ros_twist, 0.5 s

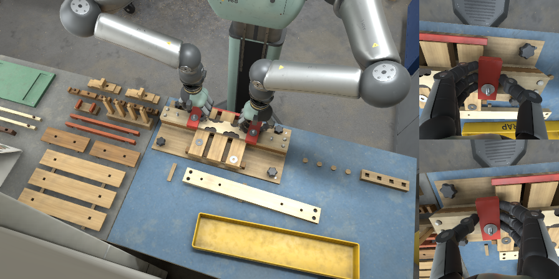R 344 -122 79, -1 0 -100, 0 100 0, 36, tips 0 -27 144, 23 26 147, 0 26 146, -23 27 146. L 347 95 79, 1 1 -100, 1 100 1, 35, tips 0 26 145, 23 -26 147, 0 -27 146, -23 -27 146. Base. Camera 898 125 1064, -42 -15 -90, -29 96 -3

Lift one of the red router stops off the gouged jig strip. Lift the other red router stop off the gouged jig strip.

right_twist: {linear: {x: -0.001, y: -0.001, z: 0.033}, angular: {x: 0.00, y: 0.00, z: 0.00}}
right_gripper: {position: 0.020}
right_thumb: {thumb_x: 0.000, thumb_y: 0.003, thumb_z: -0.001}
right_index: {index_x: 0.000, index_y: -0.004, index_z: 0.000}
right_middle: {middle_x: 0.000, middle_y: -0.006, middle_z: -0.001}
right_ring: {ring_x: 0.000, ring_y: -0.005, ring_z: 0.000}
left_twist: {linear: {x: 0.000, y: 0.001, z: 0.033}, angular: {x: 0.00, y: 0.00, z: 0.00}}
left_gripper: {position: 0.020}
left_thumb: {thumb_x: 0.000, thumb_y: 0.002, thumb_z: 0.001}
left_index: {index_x: 0.000, index_y: 0.002, index_z: -0.001}
left_middle: {middle_x: 0.000, middle_y: 0.002, middle_z: -0.001}
left_ring: {ring_x: 0.000, ring_y: 0.002, ring_z: -0.001}
cmd_vel: {linear: {x: 0.000, y: 0.000}, angular: {z: 0.000}}
